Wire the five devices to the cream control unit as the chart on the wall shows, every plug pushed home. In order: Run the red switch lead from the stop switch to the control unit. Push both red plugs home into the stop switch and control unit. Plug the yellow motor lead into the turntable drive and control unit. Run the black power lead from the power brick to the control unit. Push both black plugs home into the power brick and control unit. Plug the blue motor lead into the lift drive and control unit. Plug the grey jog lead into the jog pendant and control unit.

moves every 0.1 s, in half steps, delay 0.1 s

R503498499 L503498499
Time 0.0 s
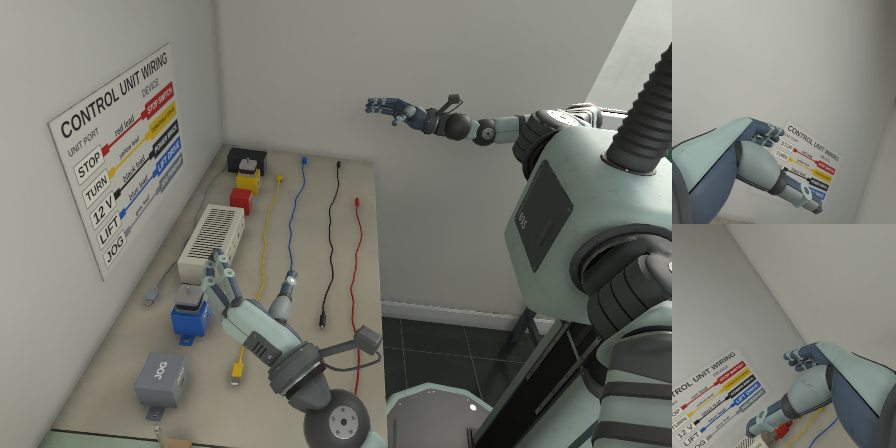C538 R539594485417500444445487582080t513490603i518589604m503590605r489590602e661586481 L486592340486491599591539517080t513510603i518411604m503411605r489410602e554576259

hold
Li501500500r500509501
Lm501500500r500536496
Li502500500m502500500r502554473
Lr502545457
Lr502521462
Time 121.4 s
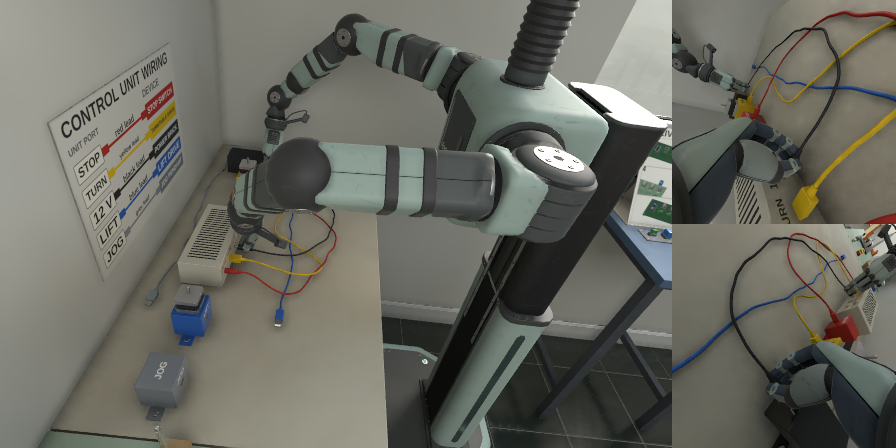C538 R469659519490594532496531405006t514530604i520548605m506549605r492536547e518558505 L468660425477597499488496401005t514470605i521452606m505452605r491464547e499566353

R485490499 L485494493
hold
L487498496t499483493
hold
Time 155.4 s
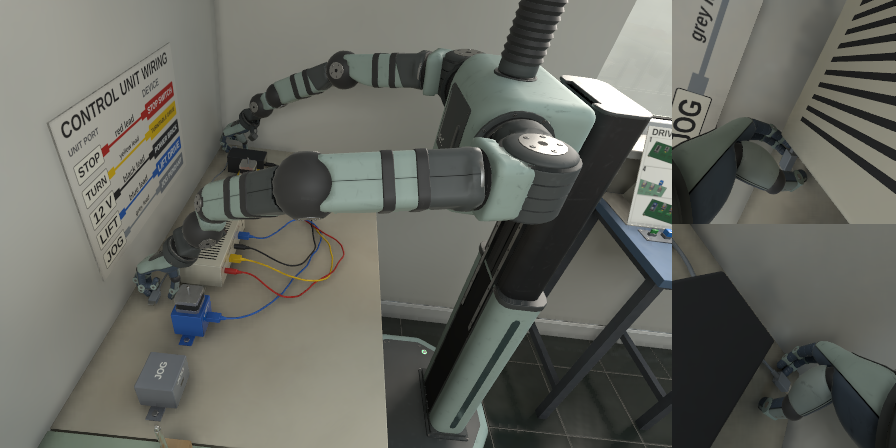C538 R435662544502598519402499518039t513513604i520565605m505564605r492534555e516580508 L430664390496598482598500482030t512482605i520440606m505439605r492466555e501573360

Rt500503500i500496500m500496500 Lt501494499i500506499m500504499
Rt500500499i500499500m500498500 Lt501487497i500509498m500507498r500500497
Rt500507499i500496499m500497499r500500499 Lt502482495i499511497m500509497
Rt501514497i499492498m500494497r500500497 Lt499503501i500498501m500498501r500500501
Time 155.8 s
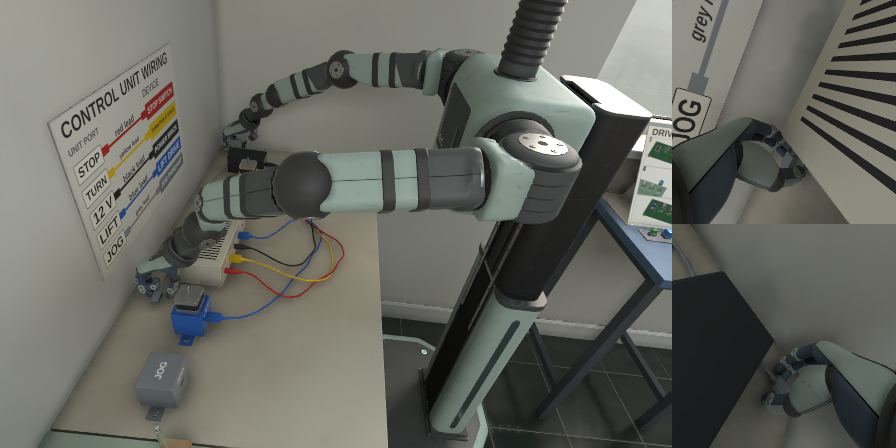C538 R435662544503598519402499518028t513519604i520560605m505559606r492534555e516579508 L430665390497598482598500482014t513473603i520446604m505445604r492466554e501573360

Rt501518496i499490498m500491497 Lt499509502i501494502
Rt501514496i499492499 Lt499510502i501493502m500495502
Rt499491502i501505502m500504502r500500502 Lt500505501i501494501m500498500
Rt498488503i501507502m500505502r500500503 Lt500501500i501495501
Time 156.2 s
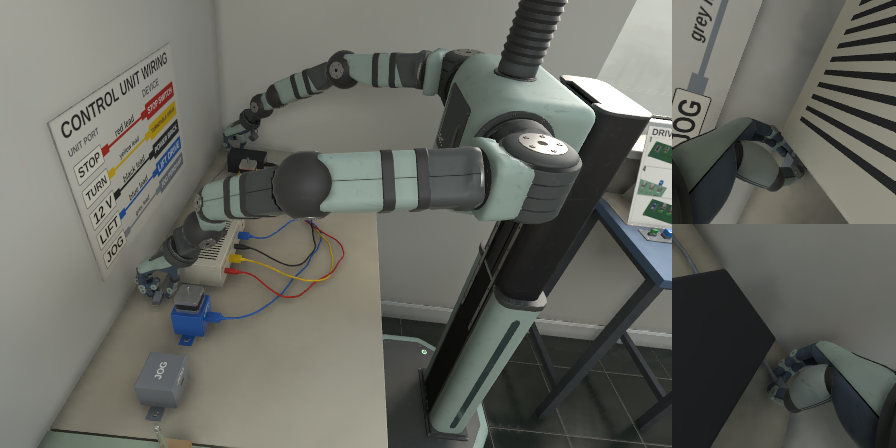C538 R435663544503598519402500518010t514530602i519552604m505554604r492534553e516579508 L430665390496598482598500482022t513478604i520444605m505442605r492466555e501573360

Rt498487503i502508502 Li500495501
Rt499495501i501507501m500502500 Li500496500
R503498497t500500499m500499500 Li500497500
Rt501502499
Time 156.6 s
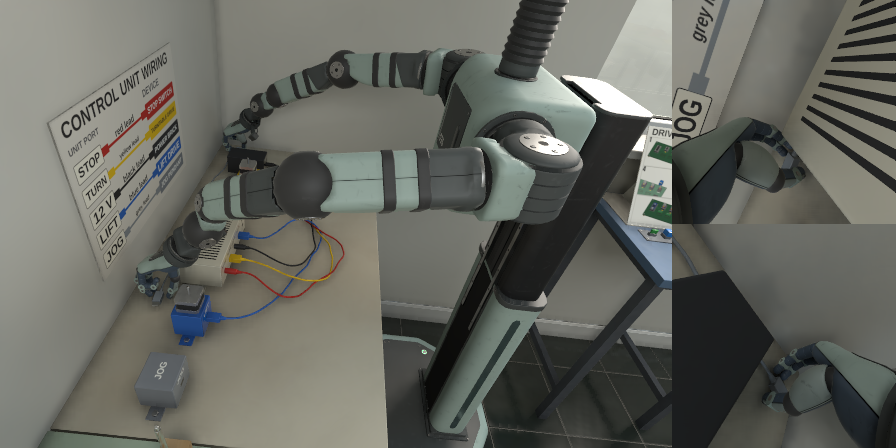C538 R435662544503598519402499518027t512518605i520557606m505559606r492534555e516579508 L430664390496598482598500482026t513480604i520441606m505442605r492466555e501573360

Rm500499500
Rt500501500 Li500499500
Ri501502500 L503500499499498502500
R503500499501502503500 L503498499501494504500i501500500
R501502498503502505500i501501500 L503498499501490504500
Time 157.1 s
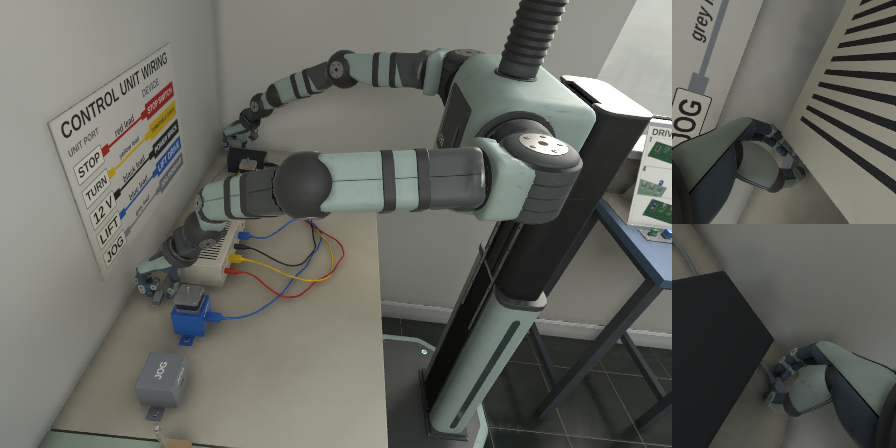C538 R435662544503598519402499518025t513521604i520559606m505558605r492534556e516579508 L430665390496598482598501482026t513479604i520440605m505442605r492466555e501573361

R501502498503502505500 L501498498501488504500i500501500
R503502499i500501500 L503498499501492504500i499502500
L503498499499496504500
R505502497500502500500 L503498499499498502500
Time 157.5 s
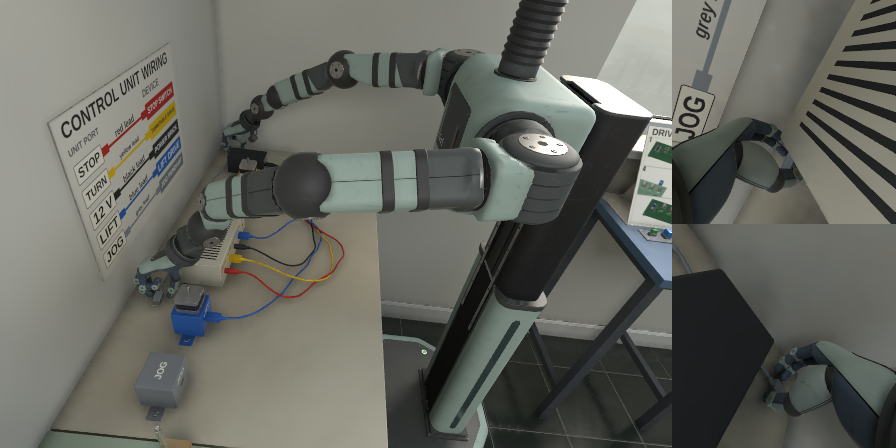C538 R434663544500598520402496520024t512521604i521558605m505558605r492534556e516579508 L430664390494598482599504489025t513479604i520441605m505442605r492466555e501574361

L503498499500498500500
R505502497500500500500i500502501
hold
Ri500502501
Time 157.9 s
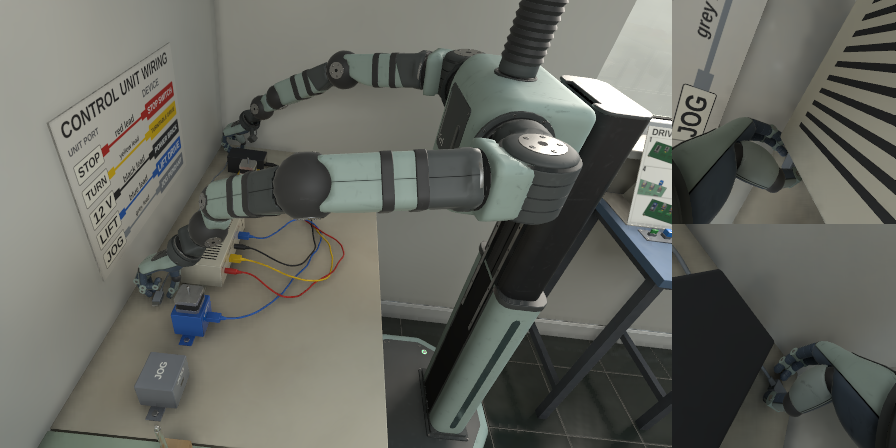C538 R434663544499598520402495520024t512521604i520557605m505558605r492534556e516580508 L430664390494598481599505490025t513479604i520442605m505442605r492466555e501574362

hold
Ri500503501 L501500498
L503502499
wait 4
Ri500504501 L500502500
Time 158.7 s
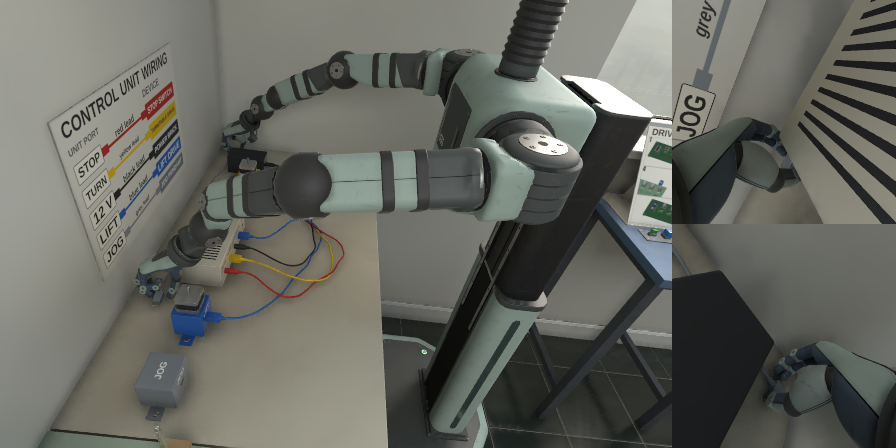C538 R434663544499598520402495520024t512521604i520557605m505558605r492534556e516580508 L430665390494598481599504490024t512479604i520442605m505442605r492466555e501574362

L500504500
L503504499
R504502499
hold
Lt502500501
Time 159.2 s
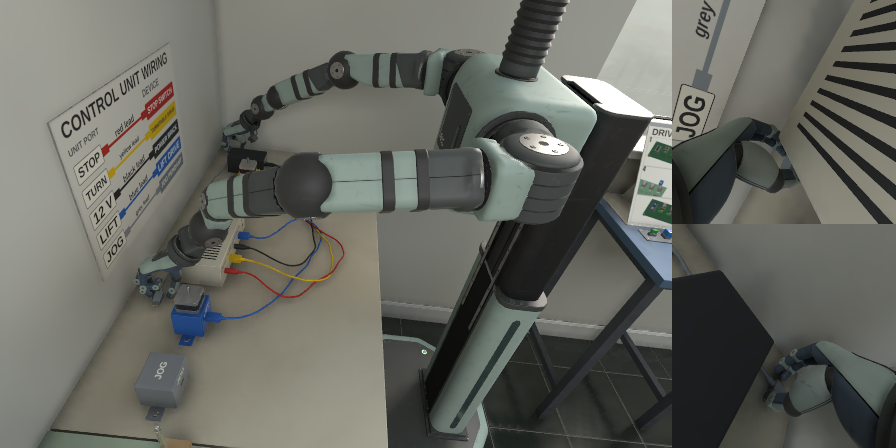C538 R434663544499598520402495520024t512521604i520558606m505558605r492534556e516580508 L430665390494598481599504490025t512479604i520442605m505442605r492466555e501574362

R504500499i501503500 L501500498
R504486499 L501482498
R504468499 L501462498e499482483
R503454499501498503500i500499500 L500450500501506504500e499472477
R505456497503496505500i500497499 L502456501500512506500t499500499
